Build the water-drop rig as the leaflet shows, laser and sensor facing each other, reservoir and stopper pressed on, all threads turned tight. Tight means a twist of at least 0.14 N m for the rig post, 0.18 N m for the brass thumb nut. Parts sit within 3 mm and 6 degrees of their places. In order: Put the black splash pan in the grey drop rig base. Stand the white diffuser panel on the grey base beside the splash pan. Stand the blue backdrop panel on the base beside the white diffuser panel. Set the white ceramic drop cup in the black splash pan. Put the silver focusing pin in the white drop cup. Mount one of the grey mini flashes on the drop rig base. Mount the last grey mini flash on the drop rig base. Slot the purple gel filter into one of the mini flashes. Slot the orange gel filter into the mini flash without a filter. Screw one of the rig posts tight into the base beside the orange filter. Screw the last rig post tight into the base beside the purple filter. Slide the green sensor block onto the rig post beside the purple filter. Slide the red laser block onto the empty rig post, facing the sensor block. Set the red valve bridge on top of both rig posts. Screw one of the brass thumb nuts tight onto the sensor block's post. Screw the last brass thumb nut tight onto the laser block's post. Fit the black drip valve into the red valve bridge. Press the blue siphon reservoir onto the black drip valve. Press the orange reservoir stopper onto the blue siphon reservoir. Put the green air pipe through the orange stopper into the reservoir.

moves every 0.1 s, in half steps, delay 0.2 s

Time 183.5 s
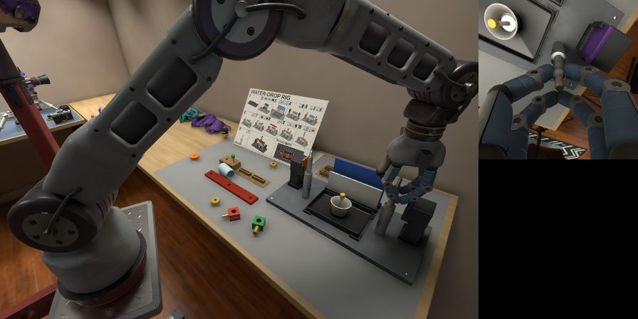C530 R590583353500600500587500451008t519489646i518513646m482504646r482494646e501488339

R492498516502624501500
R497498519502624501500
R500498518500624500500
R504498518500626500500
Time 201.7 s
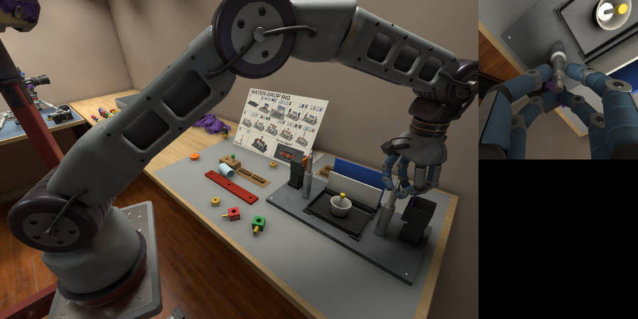C530 R597584357500600500479500598015t518486647i518517647m482506647r482491647e507496341

Rt500523489i500467483m500469480r500530481
R500500496500530500500t500536476i500451463m500453458r500546459
R500498487500578500500t500536475i500451461m500453456r500546457
R497498483502610501500t500536474i500451460m500453456r500546457
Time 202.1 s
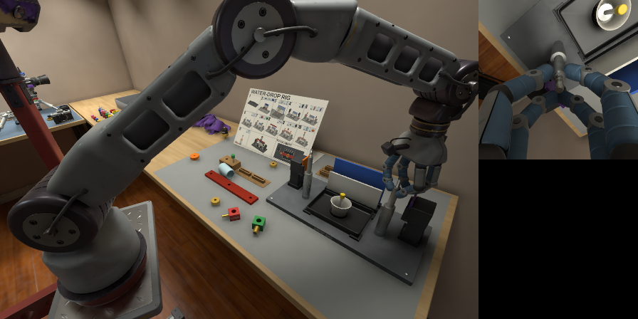C530 R597584357500600500486500599008t518489646i518513646m482504646r482494646e507496341

R493498483503618499500t500537473i500449457m500452452r500548454
R490498484502620501500t500539470i500448453m500451448r500549450
R488498487502620501500t500538471
R485498490502620501500
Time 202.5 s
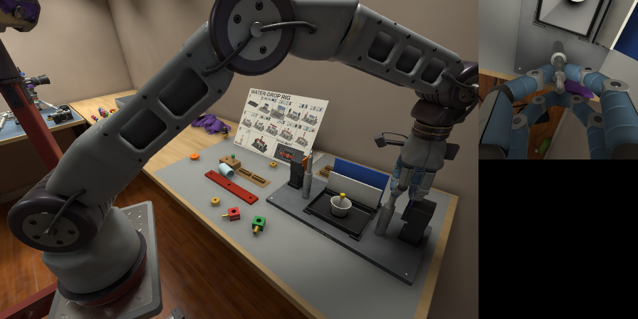C530 R595584354500600500563499578007t518490645i518513646m482503645r482495645e506494339

R484498492500620500500
R482498496501620503500
R482498500502620501500
R482498504502620501500
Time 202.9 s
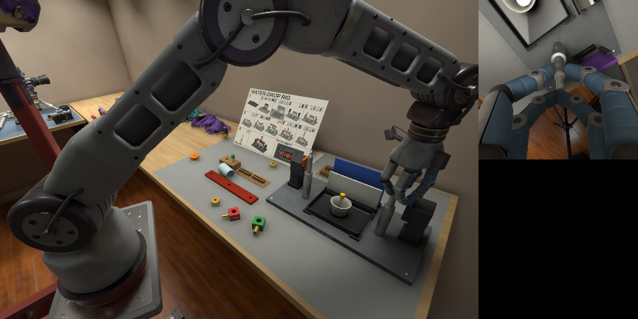C530 R592584353500600500600500502007t518490645i518513646m482503645r482495645e503490338

R483498507502620501500
R486498511502620501500
R489498513502620501500
R493498510501590503500
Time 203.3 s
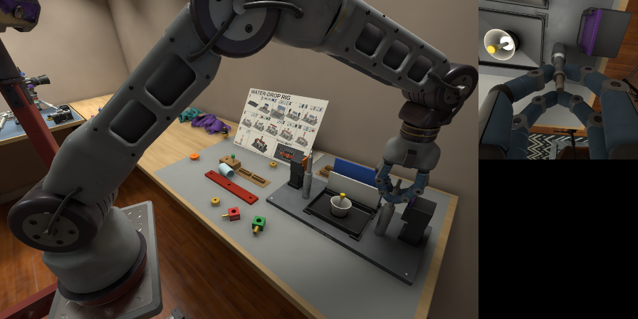C530 R589584354501600500566500425007t518490645i518513646m482503645r482495645e501488339

R496498504501544503500
R496498500500512500500
R496498498
Rt502537473i500449456m500452452r500548454
